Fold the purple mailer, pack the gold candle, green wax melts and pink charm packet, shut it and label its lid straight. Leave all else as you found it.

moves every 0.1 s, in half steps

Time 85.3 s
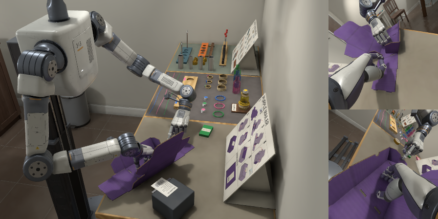C531 R465728510501600500549500587041t515519624i521575625m504575625r488575622l473577609e381677458 L504724551493598483537519591000t533422595i529390622m505460564r490462559l478463554e459663629

L503502499
Lt499509511i498500501m500501507r500501502
Ri500500501 Lt496531525i495502502m500497529r500505515l502504507
Rt498506500 Lt490568530i493504502m500473553r498485550l501500533
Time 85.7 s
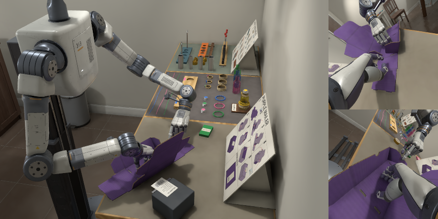C531 R466728510501600500549500587040t515519624i521575625m504575625r488575622l473577609e381677458 L504724551493598483537519591000t531439612i526391623m505461582r490466568l479466558e459663629

Lt487576519i494504502m499441552r496453561l497472552
Lt487555506m499444532r497429544l491434541
Lt491531497r499442515l493437518
Ri501500500 Lt495514497m500481500r501471499l498463498
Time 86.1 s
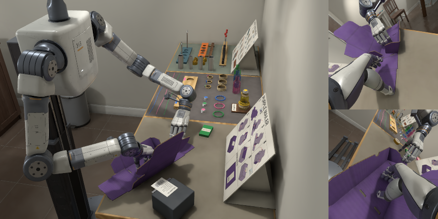C531 R466728510501600500549500587040t515520625i521574626m504575625r488575622l473577609e381677458 L504724551493598483537519591093t517507625i521394624m504403626r487398623l471405607e459663629

Lm500489499r501490498l501488495
Lr500497499l500492496
hold
R498506499t500506500i500495500m500495500r500495500l500495500 L493488517t500488501i500512501m500512500r500512500l500510504
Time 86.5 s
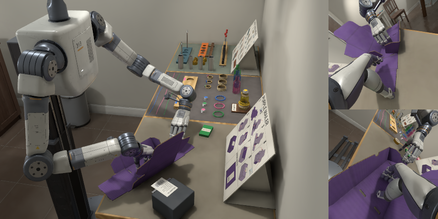C531 R466728510501600500549500587040t515520625i521575626m504575625r488575622l473577609e381677458 L504724551493598483537519591096t515512623i521394624m504394625r488393622l472397603e459663629

R496480499t500505500 L476468547497498501500t500484501r500512500l501509505
R494454506500504500500t501501500i500497500m500499500 L460464572491496503500t500485501i500513500m500512500r500511500l501510505
R493438510500512500500t501510498i499494499m500498500 L441480581481494507500i500506500m500506500r500506500
R494444513498522503500t500499500i500499500 L431496582476492508500t500491500i500506500m500505500r500508500l500503501
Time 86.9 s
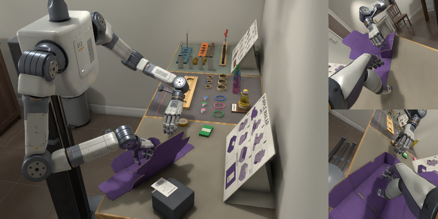C531 R465721510500600500552500585030t515525624i521570626m504571625r488570622l473572609e379677458 L496718564492597476534525590072t515496625i521409625m504407625r488407622l473409608e450660644

R497458512495530504500t500499500m500498500 L429504582473490508500t500497500i500505500m500504500r500504500
R497472512494534506500 L431506582472490510500t499500500i500501500m500501500r500504500
R497476512494536506500 L432508580472490510500t500490499i500506500m500504500
R497478512495536504500e481510557 L430508581472490510500t500501500i500501500m500503500
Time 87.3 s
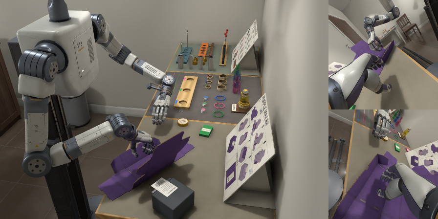C531 R464712513495600496573506568029t515525624i521569626m504569625r488570622l473572609e376679466 L480718582488588454524548584060t515488624i521415625m504412625r488413622l473411609e432656657

R496480514497536505500 L430506581473490508500
R493482514497536505500e484506549 L445506564479492506500e450478524
R492486516495536504500e489502531 L475504531491496503500
R489494517496536502500e487500520 L495502504
